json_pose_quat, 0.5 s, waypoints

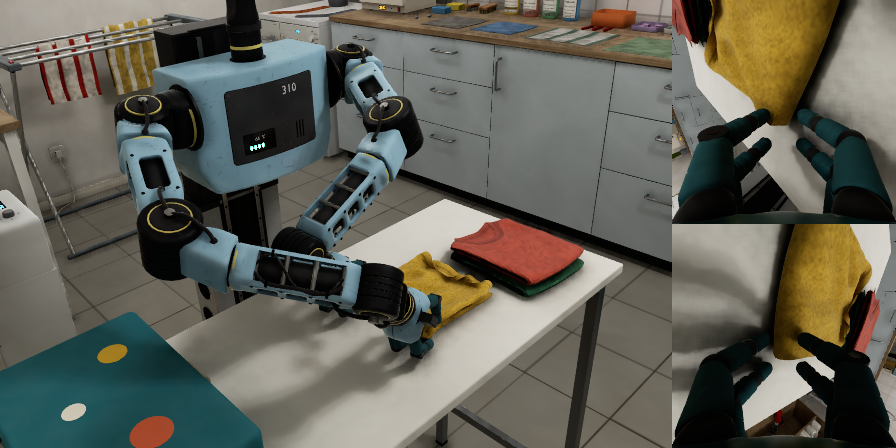R 504 -4 30, -21 63 -74, -24 71 67, 28, tips 19 -22 131, 19 22 131, -19 22 131, -19 -21 131. L 336 -17 30, -21 63 -75, 23 -71 -67, 27, tips 18 21 131, 19 -22 131, -19 -22 131, -19 22 131. Base. Camera 1087 -632 688, -69 55 -47, 64 76 -6
{"right": {"position": [0.504, -0.004, 0.030], "rotation": [0.058, 0.150, -0.922, -0.353], "gripper": 0.028, "thumb": [0.019, -0.022, 0.131], "index": [0.019, 0.022, 0.131], "middle": [-0.019, 0.022, 0.131], "ring": [-0.019, -0.021, 0.131]}, "left": {"position": [0.336, -0.017, 0.030], "rotation": [0.352, -0.922, -0.150, 0.059], "gripper": 0.027, "thumb": [0.018, 0.021, 0.131], "index": [0.019, -0.022, 0.131], "middle": [-0.019, -0.022, 0.131], "ring": [-0.019, 0.022, 0.131]}, "base": [0.000, 0.000, 0.000]}

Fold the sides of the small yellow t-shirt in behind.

{"right": {"position": [0.502, 0.005, 0.023], "gripper": 0.012, "thumb": [0.019, -0.014, 0.131], "index": [0.019, 0.013, 0.131], "middle": [-0.019, 0.013, 0.131], "ring": [-0.019, -0.010, 0.131]}, "left": {"position": [0.334, -0.008, 0.024], "gripper": 0.009, "thumb": [0.018, 0.010, 0.131], "index": [0.019, -0.013, 0.131], "middle": [-0.019, -0.014, 0.131], "ring": [-0.019, 0.013, 0.131]}}
